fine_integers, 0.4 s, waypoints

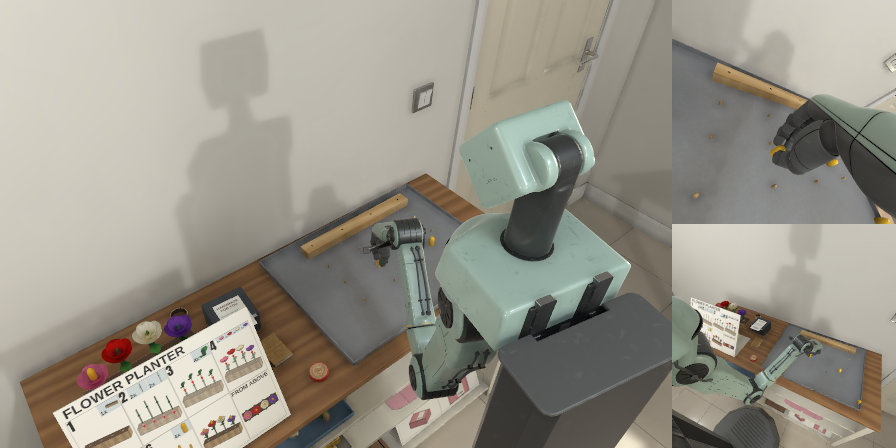R 620 -128 72, 5 -1 -100, 97 -24 6, 7, tips 20 42 149, 31 69 150, 8 67 150, -13 50 74. Base. Camera -337 438 1215, 68 -30 -67, -41 -91 -1
62027,-12773,7249,24392,19096,547,695,2006,4184,14902,3106,6880,15004,806,6699,15039,-1339,4955,7385,0,0,0

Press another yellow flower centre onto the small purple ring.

62030,-12774,7797,24408,19115,521,0,1906,4584,14802,3040,6739,15013,794,6455,14950,-1339,4955,7285,0,-1,-5
